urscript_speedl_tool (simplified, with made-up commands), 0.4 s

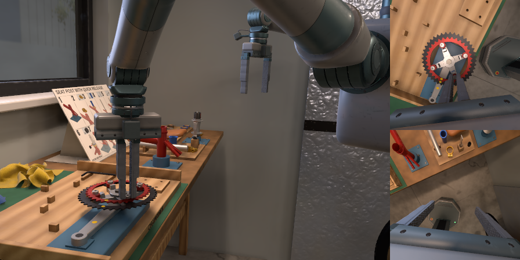R 225 70 1250, 0 100 0, 68 0 73, 128. L -132 262 674, 0 100 0, 93 0 37, 10. Camera 1158, 1 18 98, 100 -4 0

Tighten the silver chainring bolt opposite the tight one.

right: speedl(in_tool([0.000, 0.000, 0.000, 0.00, 0.00, 0.00]), a=5)
right: rq_move(0)
left: speedl(in_tool([0.000, -0.002, -0.002, -0.01, 0.00, 2.10]), a=5)
left: rq_move(254)
